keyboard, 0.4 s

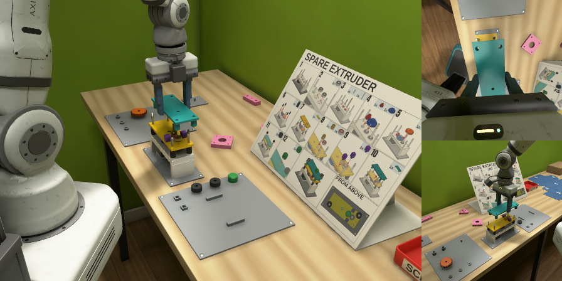R -88 408 914, 0 100 0, 89 0 45, 57. Base. Camera 568, 0 48 88, 100 0 0

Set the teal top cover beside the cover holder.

> d65 s55 x10
